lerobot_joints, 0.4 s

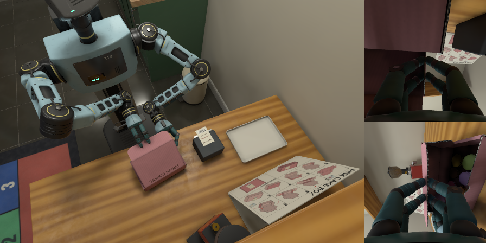R joints 103 -1 -124 123 25 -104 -45, 444 20 961, 96 2 -29, -29 0 -96, 0, tips 18 -5 129, 19 7 130, -19 8 130, -19 -5 130. L joints 66 42 -116 122 -32 -92 27, 495 138 899, 99 5 -12, -5 100 -6, 0, tips 18 6 131, 19 -7 130, -19 -7 131, -19 6 130. Torso joints 672. Base. Camera 804 -8 1795, -40 24 -89, 49 87 2
{"right_j1.pos": 102.7, "right_j2.pos": -1.4, "right_j3.pos": -123.9, "right_j4.pos": 122.7, "right_j5.pos": 24.9, "right_j6.pos": -104.2, "right_j7.pos": -45.4, "right_grip.pos": 0, "right_thumb_x.pos": 18.4, "right_thumb_y.pos": -5.2, "right_thumb_z.pos": 129.2, "right_index_x.pos": 18.6, "right_index_y.pos": 7.5, "right_index_z.pos": 130.2, "right_middle_x.pos": -18.6, "right_middle_y.pos": 7.7, "right_middle_z.pos": 129.9, "right_ring_x.pos": -18.6, "right_ring_y.pos": -4.9, "right_ring_z.pos": 129.5, "left_j1.pos": 66.4, "left_j2.pos": 42.2, "left_j3.pos": -116.1, "left_j4.pos": 122.2, "left_j5.pos": -32.0, "left_j6.pos": -92.4, "left_j7.pos": 26.5, "left_grip.pos": 0, "left_thumb_x.pos": 18.4, "left_thumb_y.pos": 6.1, "left_thumb_z.pos": 130.7, "left_index_x.pos": 18.6, "left_index_y.pos": -6.7, "left_index_z.pos": 130.4, "left_middle_x.pos": -18.6, "left_middle_y.pos": -6.6, "left_middle_z.pos": 130.6, "left_ring_x.pos": -18.6, "left_ring_y.pos": 6.3, "left_ring_z.pos": 130.1, "t1.pos": 671.7, "forward.pos": 0.0, "left.pos": 0.0, "turn_left.pos": 0.0}

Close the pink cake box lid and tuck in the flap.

{"right_j1.pos": 101.5, "right_j2.pos": -3.7, "right_j3.pos": -126.1, "right_j4.pos": 121.6, "right_j5.pos": 22.6, "right_j6.pos": -107.1, "right_j7.pos": -43.7, "right_grip.pos": 0, "right_thumb_x.pos": 18.4, "right_thumb_y.pos": 3.6, "right_thumb_z.pos": 124.8, "right_index_x.pos": 18.6, "right_index_y.pos": -8.3, "right_index_z.pos": 122.1, "right_middle_x.pos": -18.6, "right_middle_y.pos": -7.7, "right_middle_z.pos": 122.1, "right_ring_x.pos": -18.6, "right_ring_y.pos": 11.0, "right_ring_z.pos": 121.6, "left_j1.pos": 66.5, "left_j2.pos": 42.3, "left_j3.pos": -116.0, "left_j4.pos": 122.6, "left_j5.pos": -31.7, "left_j6.pos": -92.3, "left_j7.pos": 26.4, "left_grip.pos": 0, "left_thumb_x.pos": 18.4, "left_thumb_y.pos": -4.7, "left_thumb_z.pos": 126.2, "left_index_x.pos": 18.6, "left_index_y.pos": 8.6, "left_index_z.pos": 122.1, "left_middle_x.pos": -18.6, "left_middle_y.pos": 8.3, "left_middle_z.pos": 123.1, "left_ring_x.pos": -18.6, "left_ring_y.pos": -4.8, "left_ring_z.pos": 125.0, "t1.pos": 671.7, "forward.pos": -0.2, "left.pos": 0.1, "turn_left.pos": 0.0}
